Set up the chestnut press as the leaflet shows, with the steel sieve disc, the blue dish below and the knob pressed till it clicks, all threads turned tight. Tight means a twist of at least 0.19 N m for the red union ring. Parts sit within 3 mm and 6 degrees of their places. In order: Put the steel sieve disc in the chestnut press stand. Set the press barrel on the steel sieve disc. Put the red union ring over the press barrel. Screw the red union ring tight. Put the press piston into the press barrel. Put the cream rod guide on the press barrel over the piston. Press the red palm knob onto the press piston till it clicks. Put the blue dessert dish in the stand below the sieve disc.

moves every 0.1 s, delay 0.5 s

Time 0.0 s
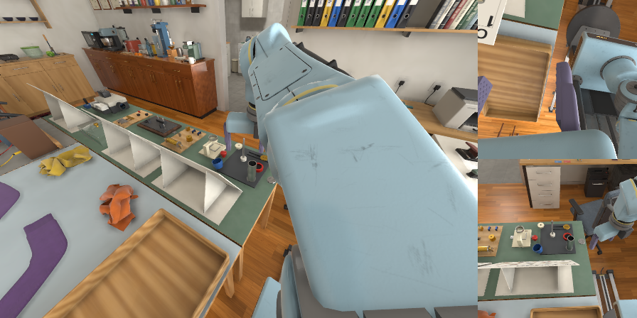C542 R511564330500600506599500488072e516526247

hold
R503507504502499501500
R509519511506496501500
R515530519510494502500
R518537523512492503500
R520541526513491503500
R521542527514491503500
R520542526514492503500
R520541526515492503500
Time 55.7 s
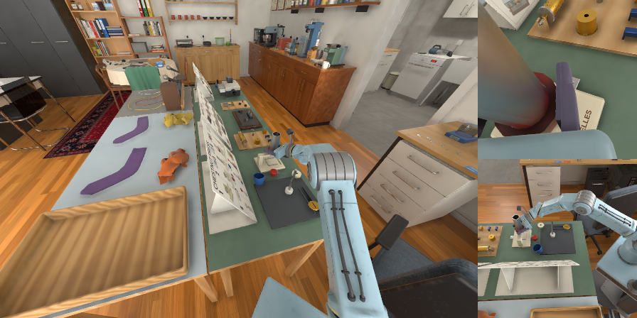C542 R546630423435525571574500567062e558574320

R493501512
R492500507
R494500501
hold
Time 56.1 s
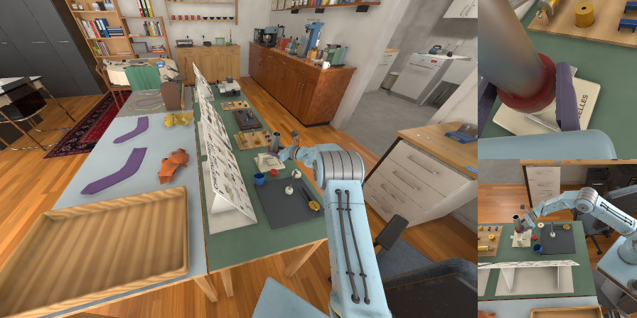C542 R550630420435525571574500568063e560572320

hold
R500500500
R500500499500500500460
R500500499500500500460
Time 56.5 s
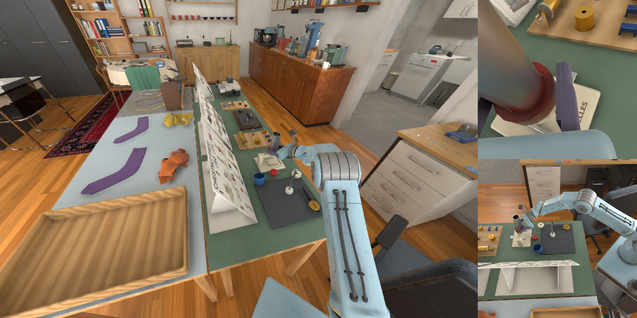C542 R547630422434525571574500568062e559574320

R500500500500500500460
R500500500500500500490
R500500500500500500490
R500500500500500500490
hold
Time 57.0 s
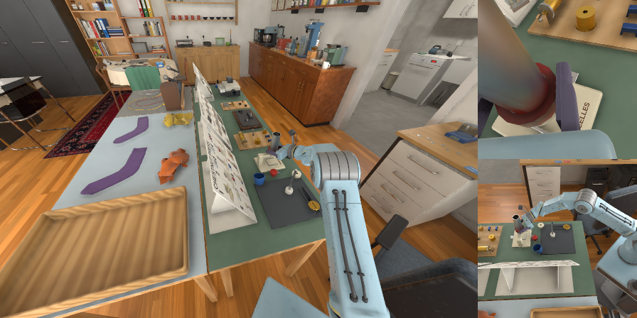C542 R547630422435526571574500568059e559573320

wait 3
R502500500500505500500
R503500499500510500500e488490495
R504500499500513499500
R504501498499513499500
R504501498499513500500
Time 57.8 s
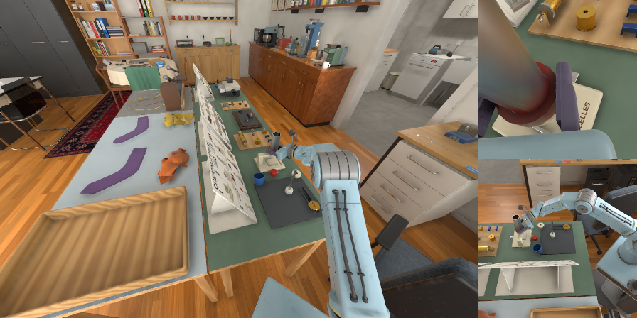C542 R547630422435526571574500568059e559573320

R504501497499512500500
R503501498499508500500
hold
R503501497
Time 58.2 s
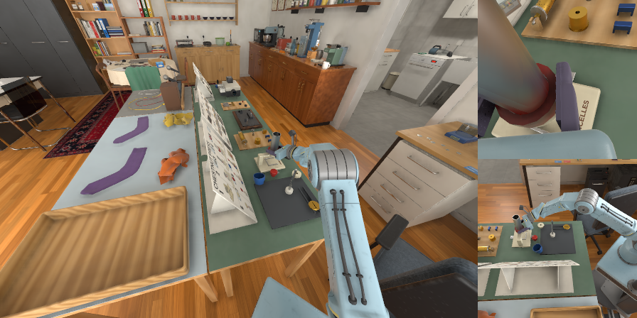C542 R548630422444526579582500558058e554569318

hold
R503501497500503500515
hold
hold
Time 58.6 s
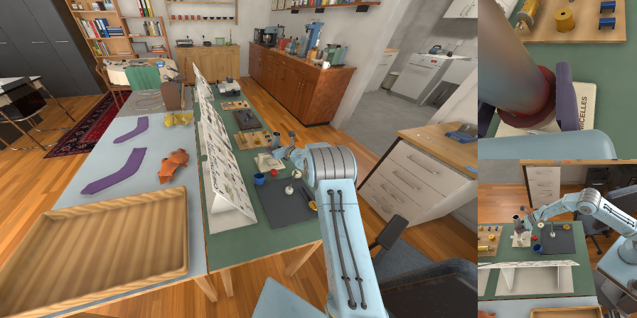C542 R548630422453526585588500548057e552567317

hold
hold
hold
R505496494
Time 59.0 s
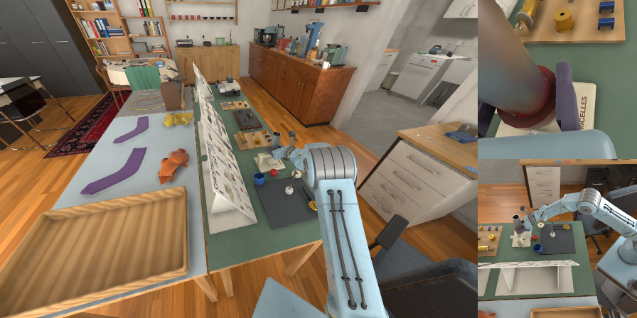C542 R549630421455525585588500547065e552567317

R511492485
R515486475499500499500
R515481468497499499500
R513476462495499498500
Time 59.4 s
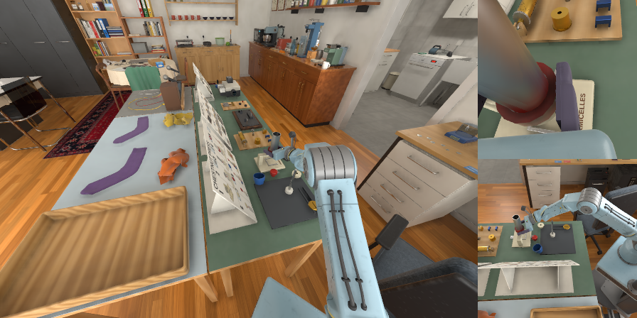C542 R549630421456526586589500546072e551566316

R510475459494500497500
R507476458493500496500
R508477457492499496464
R509481455492499496500
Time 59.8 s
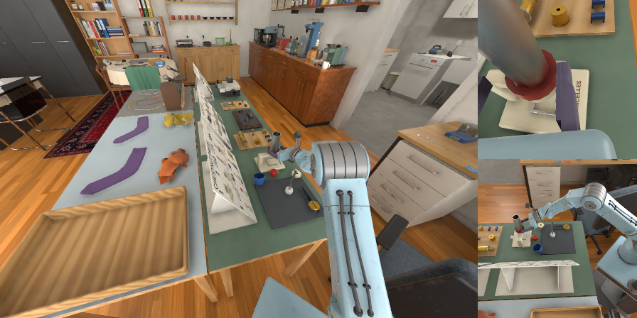C542 R554624411456528585589500546072e554557310

R510485454492499496500
R510491453492500496500
R510495452493500496500
R509500453493499496500
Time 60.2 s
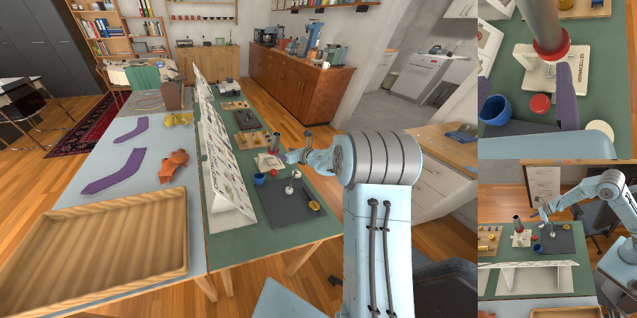C542 R559613390457539581589500547066e555541295

R509502457493499496500
R507503466494500497500
R505502476496500498500
R503502489
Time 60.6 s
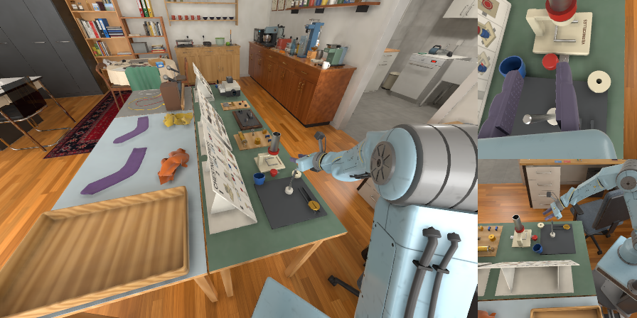C542 R563609372459549577588500547036e556530279

R501501497
hold
R500500500
R499501501
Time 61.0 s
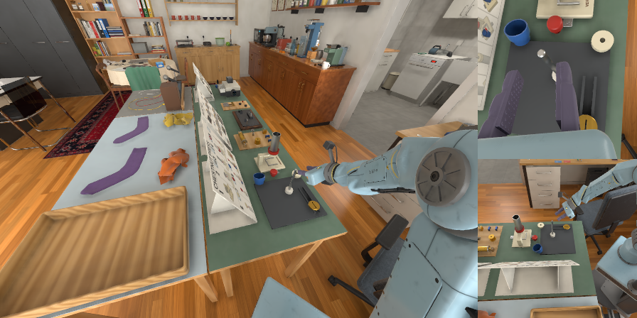C542 R566610357461556573588500547036e557525268

R494508507
R489515514
R486518517e492511523
R487517516500500501500
R490513512
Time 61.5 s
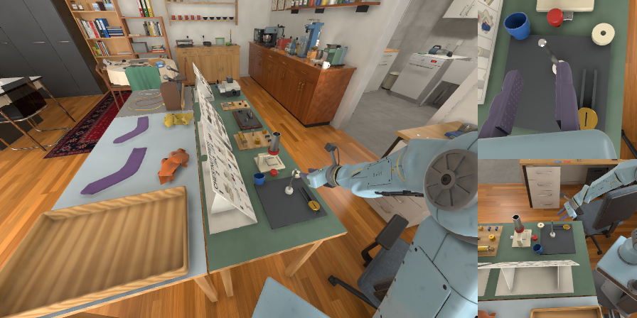C542 R566610356461557573588500547036e557525268

R493509507
R494506505
R495506505
hold
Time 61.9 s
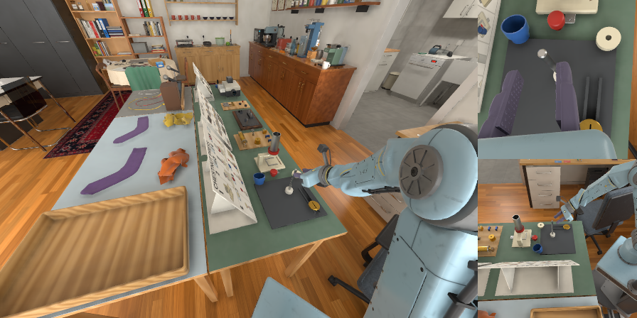C542 R561617362461557572588500547036e554529277

R499501500
hold
R500500500500500500464
hold
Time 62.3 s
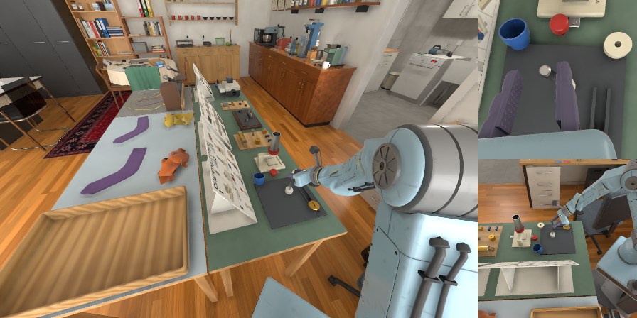C542 R558620366461557572588501547036e553531281

hold
hold
hold
hold
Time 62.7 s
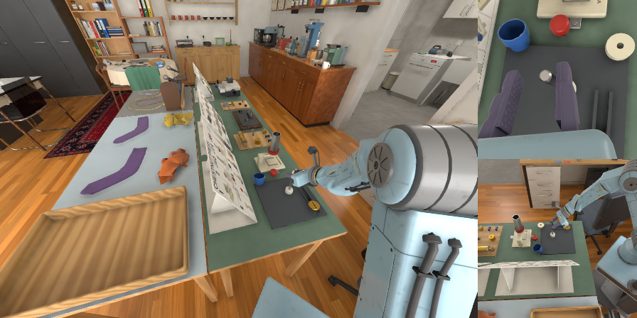C542 R558621366461557573588501547036e553531281

hold
hold
R500488502
R500475505500499500500
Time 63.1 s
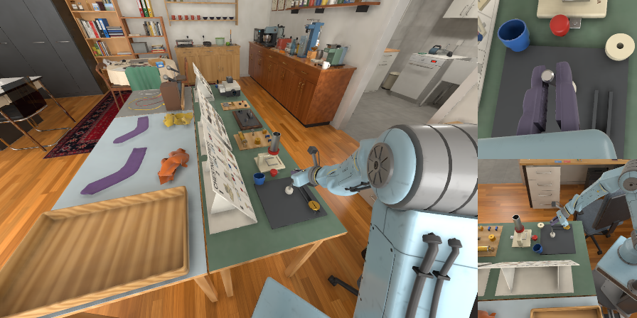C542 R558621366461557573588501547009e553531281

R500467512502497501500
R500465521503496502500
R500462528503495503500
R500460531504494503500
